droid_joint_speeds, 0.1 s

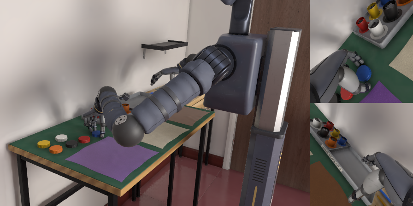R joints 70 84 -88 124 -133 28 -142, 496 -283 122, 27 12 -96, 87 41 29, 96, tips 15 -12 123, 21 106 124, 4 106 125, -13 107 122, -28 104 102. L joints 36 49 -49 107 42 -61 27, 543 211 15, 0 0 -100, -94 35 0, 58, tips 15 -10 124, 23 -83 125, 6 -83 125, -10 -40 66, -22 -39 60. Torso joints 650. Base. Camera -226 1129 541, 45 -84 -31, -87 -49 5

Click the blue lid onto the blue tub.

[0.00, 0.00, 0.00, 0.00, 0.00, 0.00, 0.00, 0.00, 0.000, 0.000, 0.000, 0.000, 0.000, 0.000, 0.000, 0.000, 0.000, 0.000, 0.000, 0.000, 0.000, 0.000, 0.000, 0.00, 0.00, 0.00, 0.00, 0.00, 0.00, 0.00, 0.46, -0.001, -0.057, 0.000, 0.000, 0.042, 0.000, 0.000, 0.041, 0.000, 0.000, 0.000, 0.000, 0.000, 0.000, 0.000, 0.000, 0.000, 0.000, 0.00]
